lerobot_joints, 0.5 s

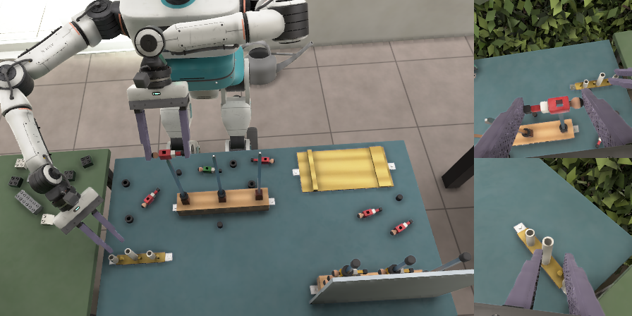R joints 90 49 -106 77 -59 34 -37, 654 -213 802, 47 53 -71, 74 -67 -1, 30. L joints 127 10 -95 94 -91 86 86, 510 -15 1065, 62 2 -79, 4 -100 0, 82. Torso joints 250. Base. Camera 943 182 1835, -47 -3 -88, 1 100 -4
{"right_j1.pos": 89.6, "right_j2.pos": 49.2, "right_j3.pos": -106.2, "right_j4.pos": 77.0, "right_j5.pos": -59.4, "right_j6.pos": 34.0, "right_j7.pos": -37.2, "right_grip.pos": 24, "left_j1.pos": 127.4, "left_j2.pos": 9.8, "left_j3.pos": -95.1, "left_j4.pos": 94.3, "left_j5.pos": -91.1, "left_j6.pos": 86.3, "left_j7.pos": 86.5, "left_grip.pos": 64, "t1.pos": 250.4, "forward.pos": 0.0, "left.pos": 0.0, "turn_left.pos": 0.0}

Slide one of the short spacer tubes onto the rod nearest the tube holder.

{"right_j1.pos": 85.1, "right_j2.pos": 46.1, "right_j3.pos": -101.5, "right_j4.pos": 66.2, "right_j5.pos": -54.7, "right_j6.pos": 38.0, "right_j7.pos": -46.6, "right_grip.pos": 24, "left_j1.pos": 127.4, "left_j2.pos": 9.9, "left_j3.pos": -95.1, "left_j4.pos": 94.3, "left_j5.pos": -91.1, "left_j6.pos": 86.3, "left_j7.pos": 86.4, "left_grip.pos": 56, "t1.pos": 250.4, "forward.pos": -0.1, "left.pos": 0.0, "turn_left.pos": 0.0}
